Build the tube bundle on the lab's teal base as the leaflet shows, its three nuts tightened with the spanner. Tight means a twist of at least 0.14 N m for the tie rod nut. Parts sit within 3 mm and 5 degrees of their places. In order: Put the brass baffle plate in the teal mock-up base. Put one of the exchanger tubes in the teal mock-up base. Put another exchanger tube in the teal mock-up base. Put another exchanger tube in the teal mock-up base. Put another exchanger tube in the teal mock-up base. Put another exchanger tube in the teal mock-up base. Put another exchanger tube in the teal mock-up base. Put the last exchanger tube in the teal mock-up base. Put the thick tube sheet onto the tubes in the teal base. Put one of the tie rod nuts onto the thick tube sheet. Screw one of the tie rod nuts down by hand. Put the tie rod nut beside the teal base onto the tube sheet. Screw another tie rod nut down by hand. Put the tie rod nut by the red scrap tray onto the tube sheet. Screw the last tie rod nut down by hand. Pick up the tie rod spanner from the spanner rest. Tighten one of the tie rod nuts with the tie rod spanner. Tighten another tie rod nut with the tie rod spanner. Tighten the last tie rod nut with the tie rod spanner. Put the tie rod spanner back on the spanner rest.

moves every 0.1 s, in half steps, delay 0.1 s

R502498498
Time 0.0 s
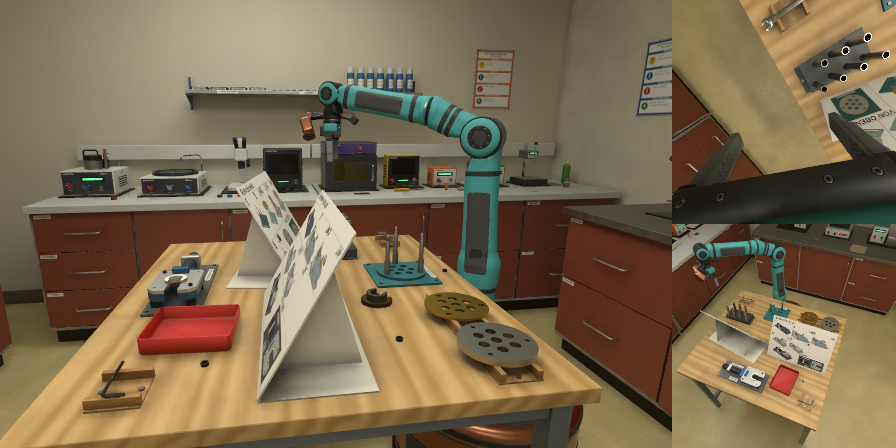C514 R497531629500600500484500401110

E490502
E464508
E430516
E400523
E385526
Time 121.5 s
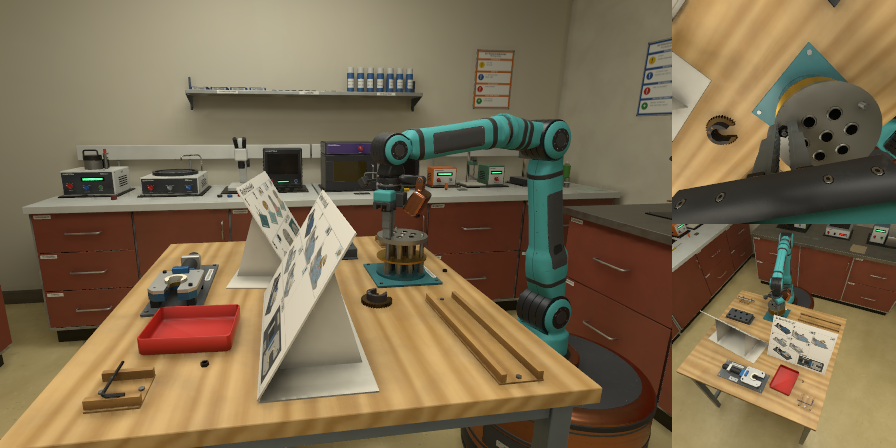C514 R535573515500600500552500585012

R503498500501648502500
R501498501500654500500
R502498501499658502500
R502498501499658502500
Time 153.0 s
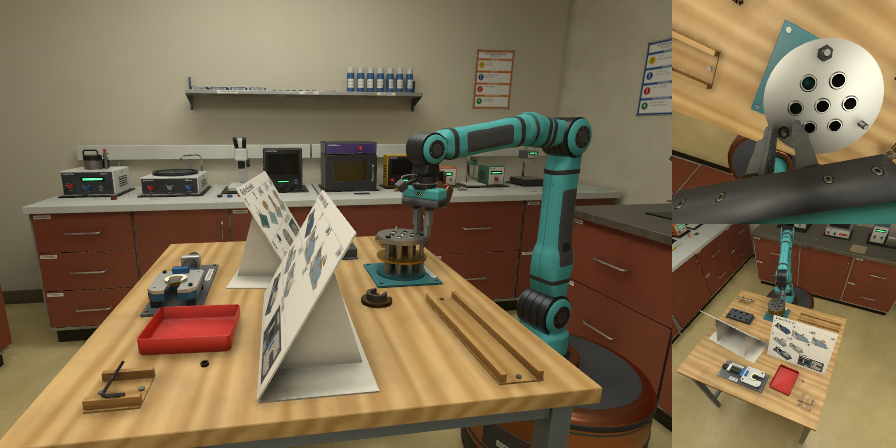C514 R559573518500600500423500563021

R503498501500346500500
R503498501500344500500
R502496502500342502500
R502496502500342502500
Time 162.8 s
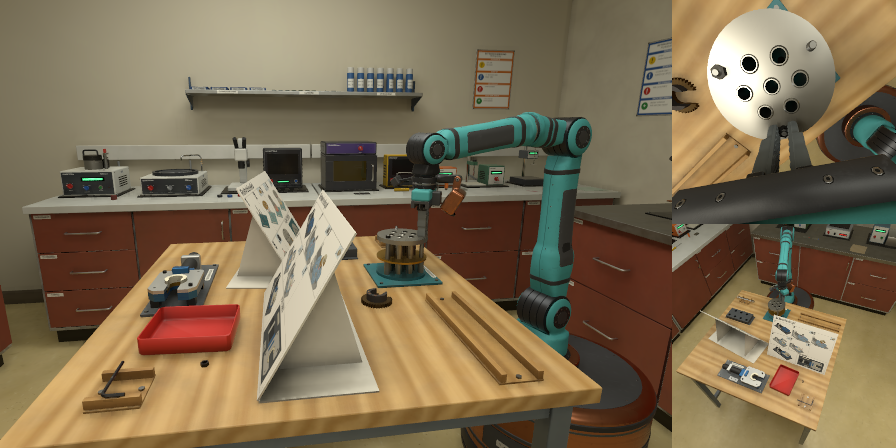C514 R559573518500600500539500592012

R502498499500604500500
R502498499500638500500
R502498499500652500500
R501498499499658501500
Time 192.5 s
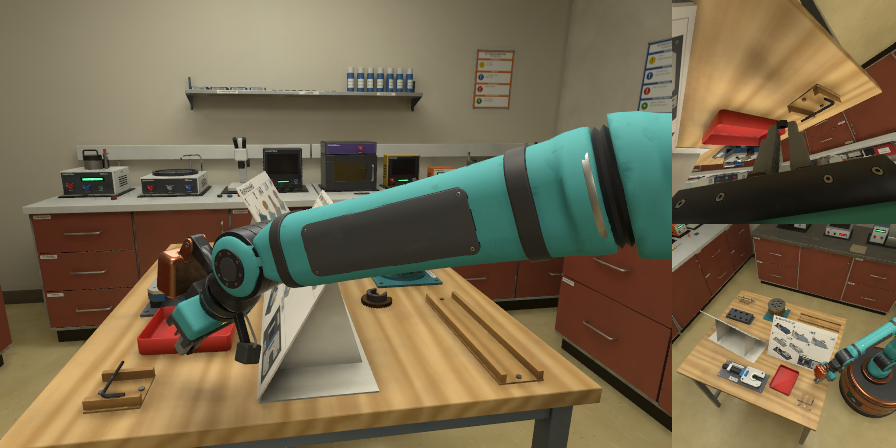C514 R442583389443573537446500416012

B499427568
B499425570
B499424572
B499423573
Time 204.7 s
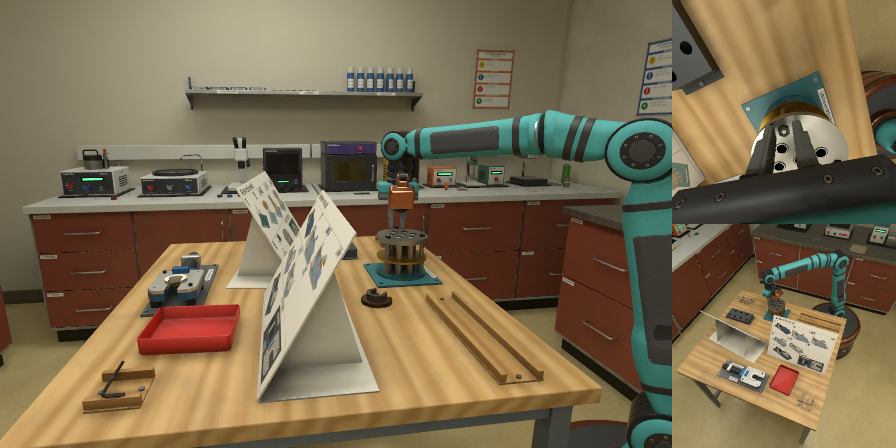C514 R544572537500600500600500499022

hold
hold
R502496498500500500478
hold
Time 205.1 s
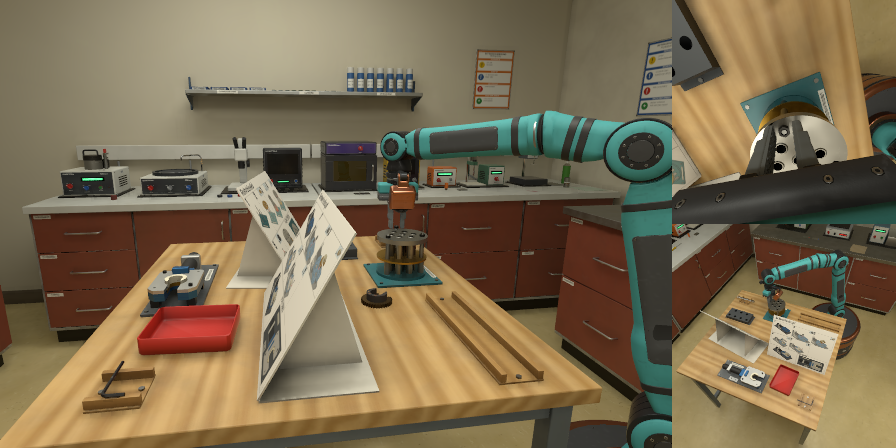C514 R544572537500600500600500500020

hold
hold
R502496498500508500500
R502496498500546500500
R502496498500590500500
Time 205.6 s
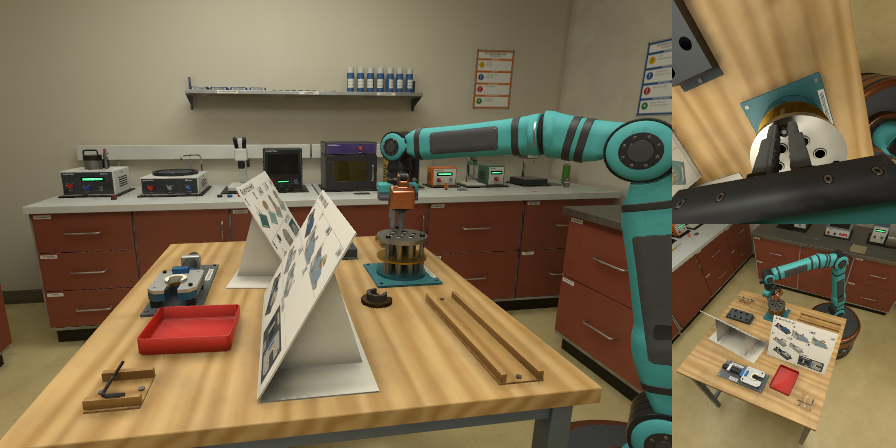C514 R544572537500600500600500498012

R502496498502628500500
R502496500502646500500
R502496499500654500500
R502496499501656502500
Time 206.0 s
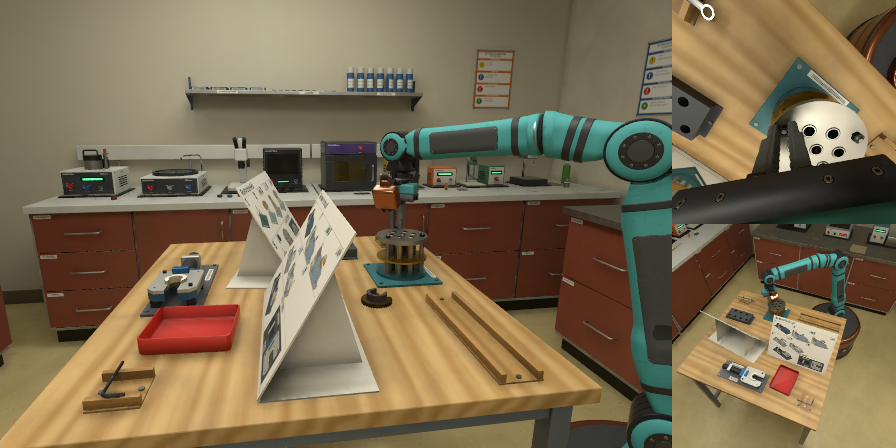C514 R544572537501600500580499440012

R501496499501656501500
R501496498502656501500
R501496498502658501500
R500496498502658500500
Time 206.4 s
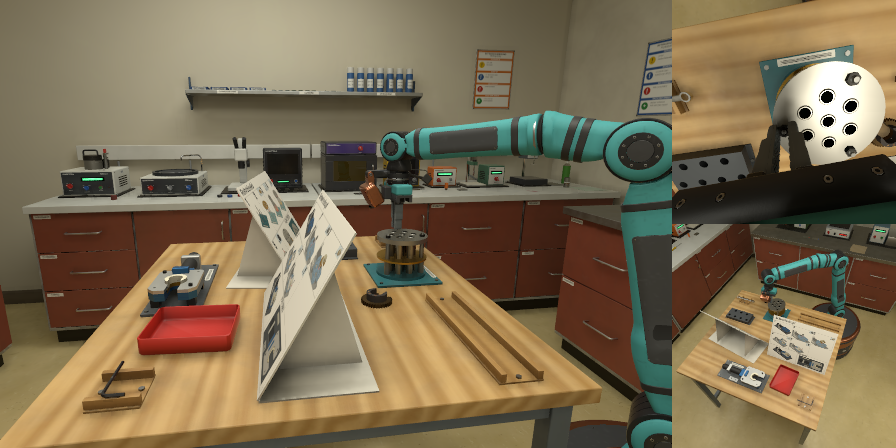C514 R544572537500600499510499401012

R502496500502658500500
R502496500502658500500
R502496499502658499500
R502496499503656500500
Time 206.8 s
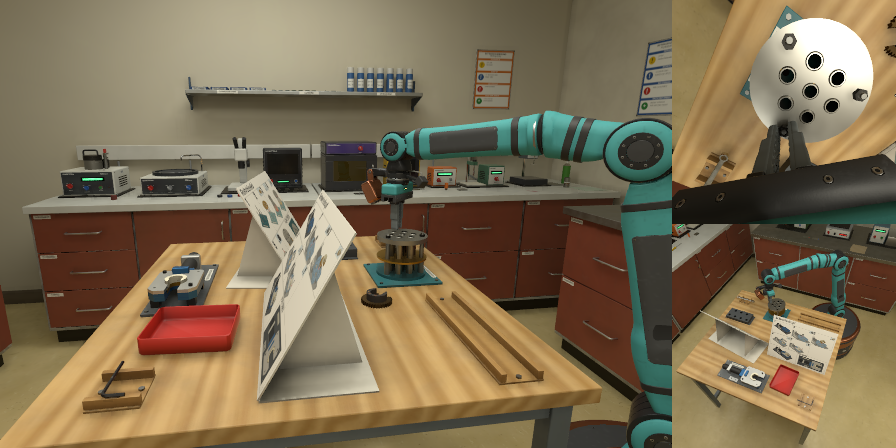C514 R544572537500600499434500425012

R501496499501656501500
R501496498502656501500
R503496499502658501500
R502496500500658500500
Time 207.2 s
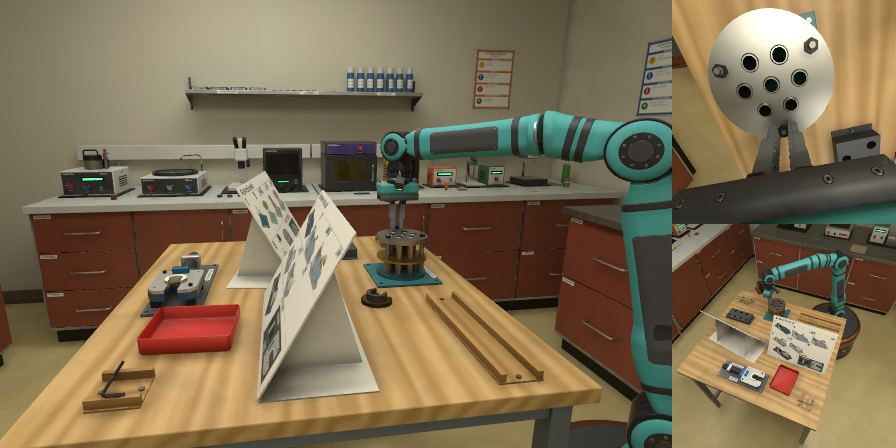C514 R544572537500600500400500498012

R502496500500658500500
R502496499500658500500
R502496499500658500500
R502496499500658500500
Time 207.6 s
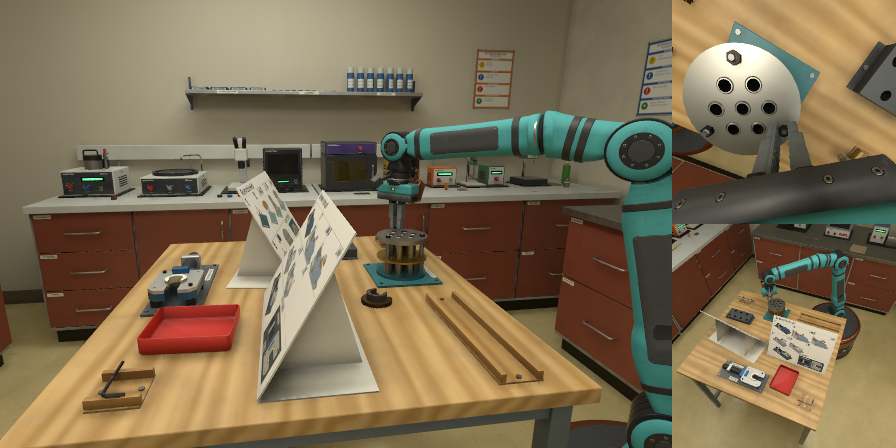C514 R544573537500600500439500579012

R501496498500658500500
R503496499500656500500
R502496499500654500500
R502496500500620500500
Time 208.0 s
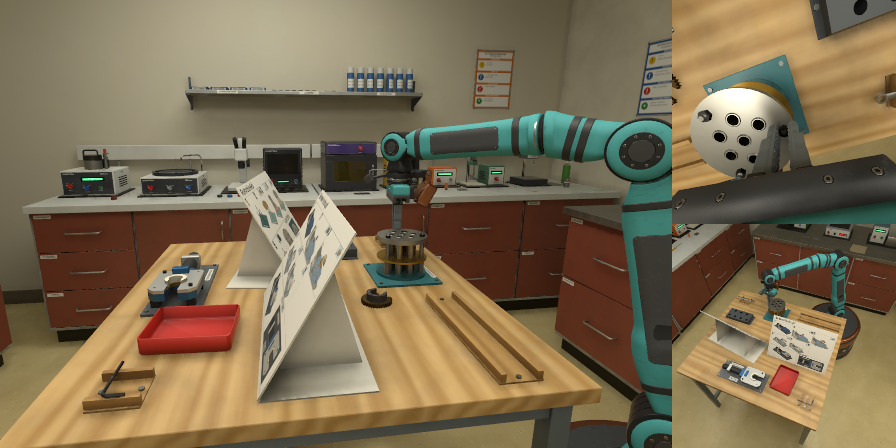C514 R544573537500600500506500600012

R502496500500576500500
hold
hold
R502496499
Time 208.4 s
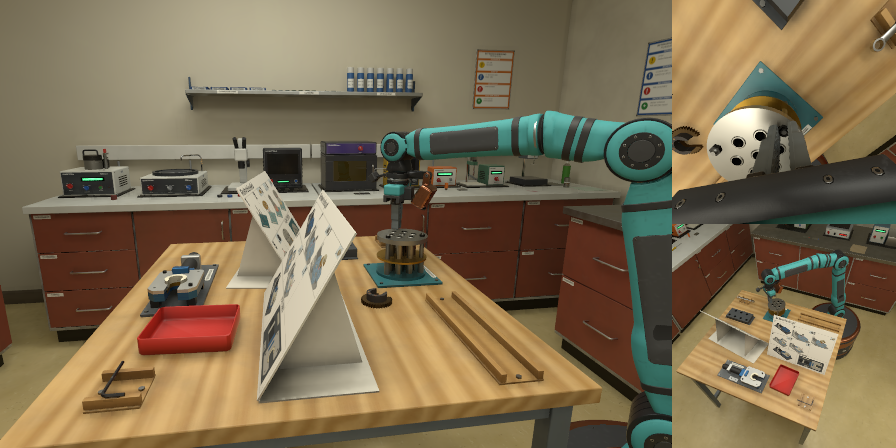C514 R544573537500600500547500588012

hold
R502496499500500500510
R502496499500498500509
hold
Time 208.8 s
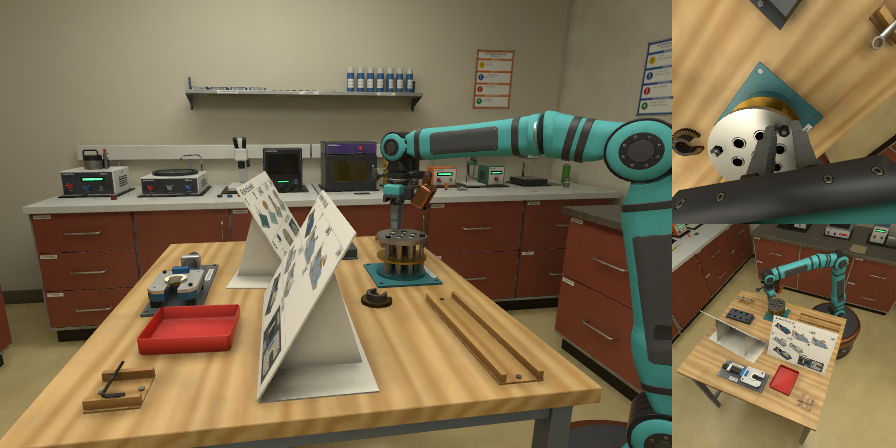C514 R544572537500600500548500588022

hold
R504498498500496500500
R504498498500464500500
R502498499500418500500
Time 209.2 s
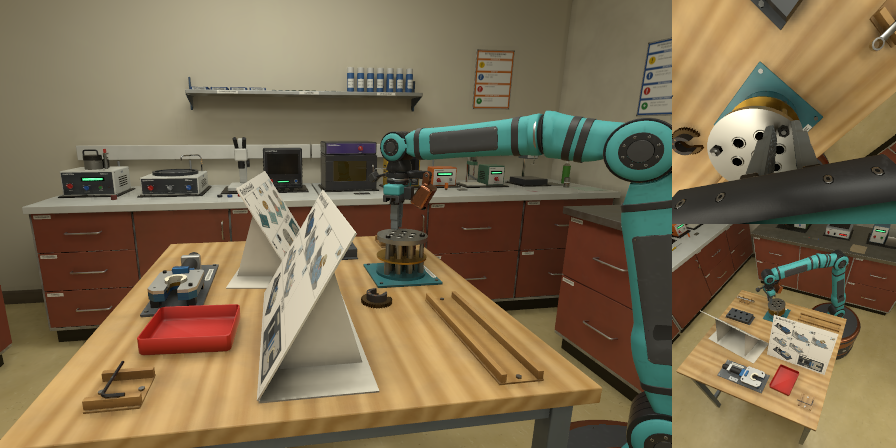C514 R544572537500600500547500589021

R502496499500378500500
R501496497500354500500
R502496498500346500500
R502498498500344500500
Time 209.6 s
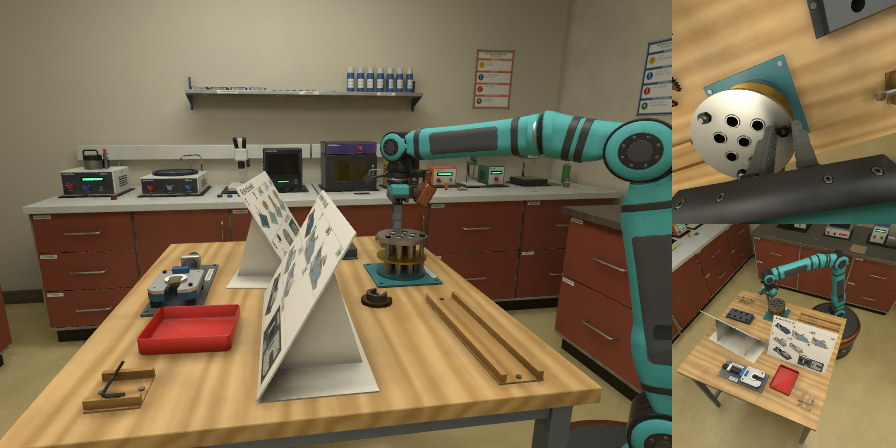C514 R544572537500600500478500598021

R502498498500342500500
R503498499500342500500
R502496497500342500500
R503496497501342501500
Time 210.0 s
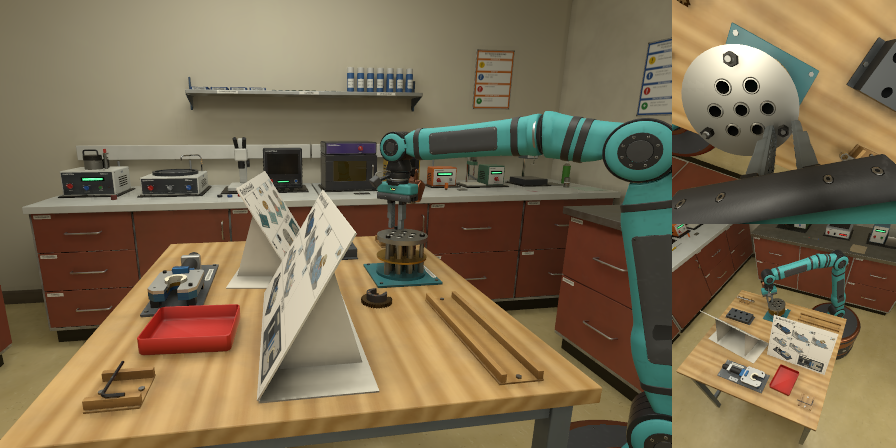C514 R544573537501600500414501550021

R503496498501342502500
R502496499501342502500
R502498500500342500500
R502498498500342500500
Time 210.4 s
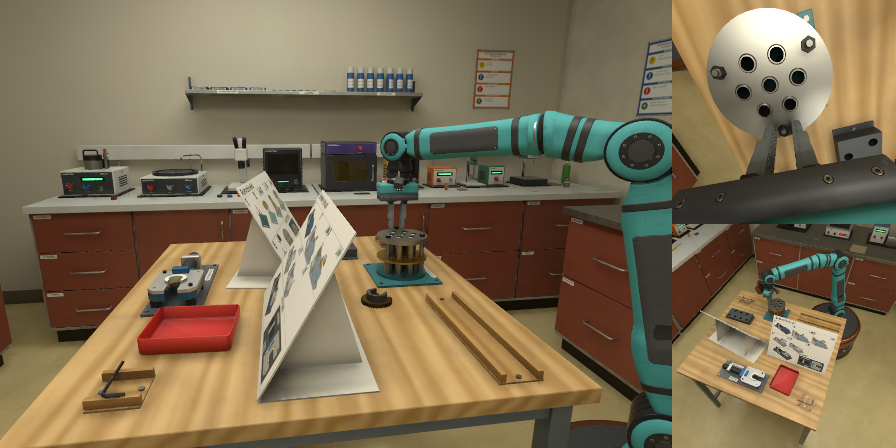C514 R544572537500600500402500480021

R503498499500342500500
R504496497500342500500
R503496497500342500500
R502496499500342500500
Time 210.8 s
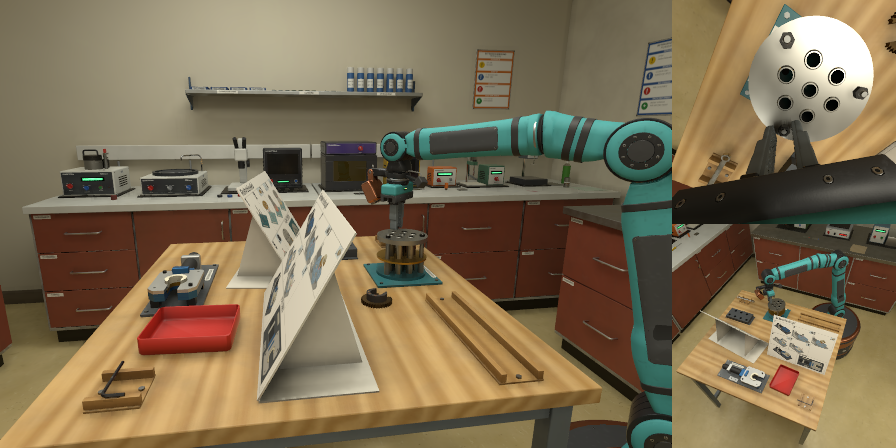C514 R544573537500600500449500414021

R502498499500342500500
R502498500498342500500
R502498498498340500500
R502496498498340500500
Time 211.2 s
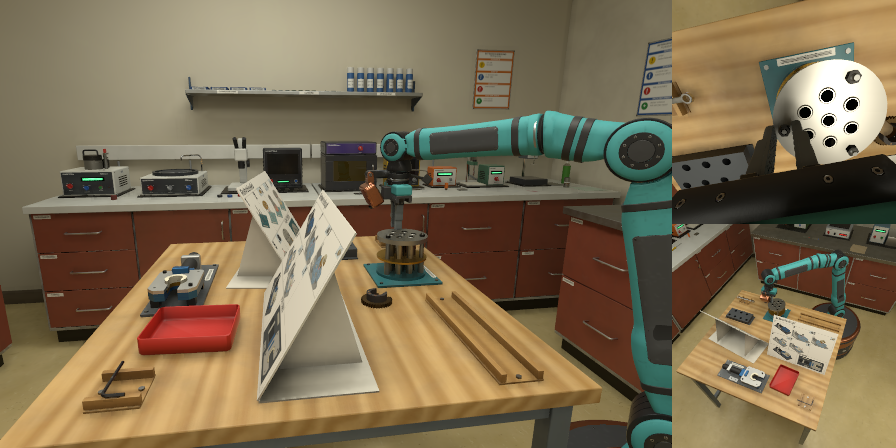C514 R544573537500600500538500408021

R503496499500342500500
R503496500500342500500
R501498499500342500500
R502498499500370500500
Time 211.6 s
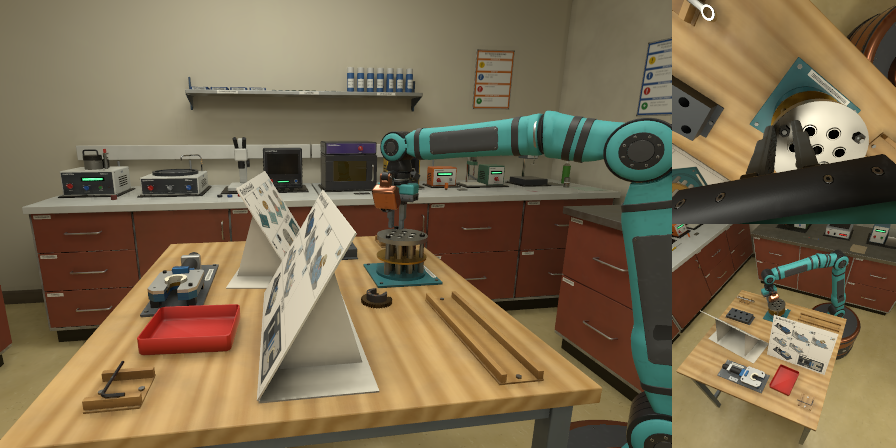C514 R544572537500600500594500466021

R501498497500416500479
R502496498500458500500
hold
R502496498
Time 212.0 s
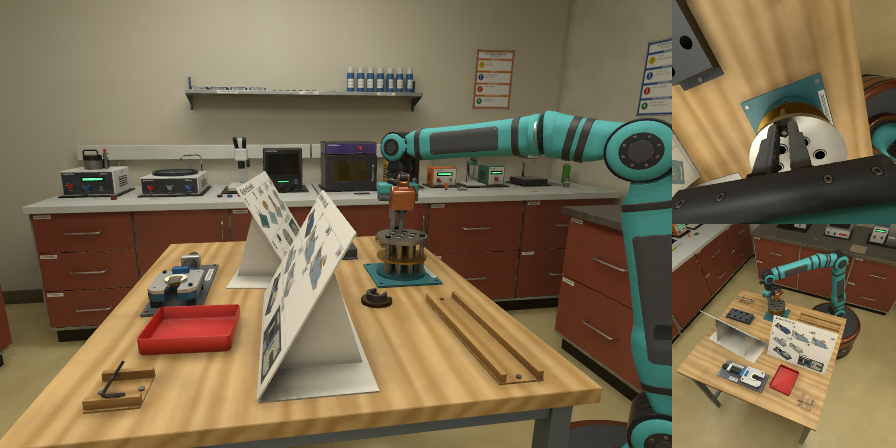C514 R544573537500600500600500502012

hold
R502496498500530500500
R502496498500574500500
R502496498500616500500
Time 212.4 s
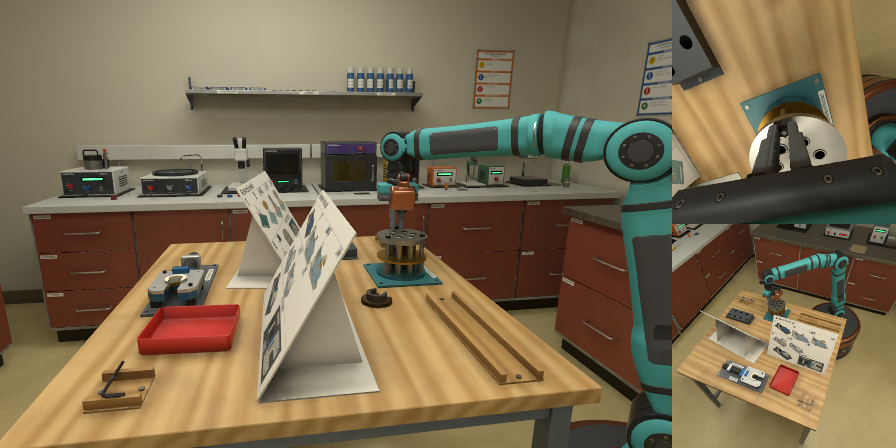C514 R544573537500600500600500491012

R502496498500642500500
R501496498500652500500
R501496497501656502500
R500496497501658502500
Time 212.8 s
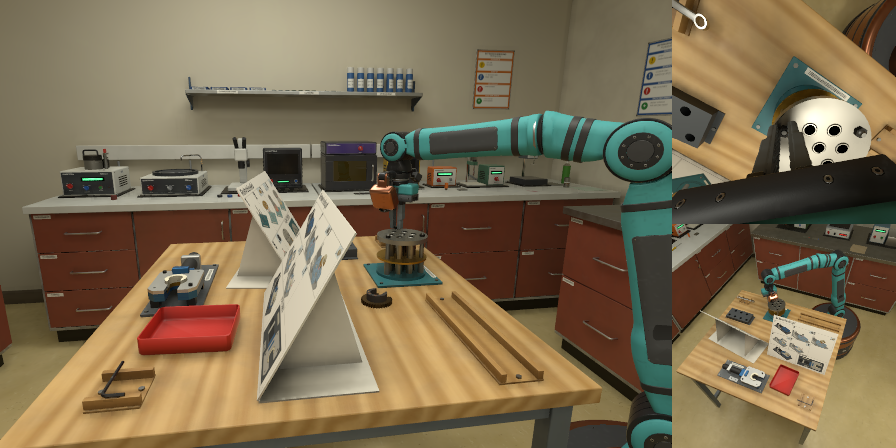C514 R544573537500600500566499425012

R501496499501658501500
R501496498502658501500
R501496498502658501500
R500496498502658500500
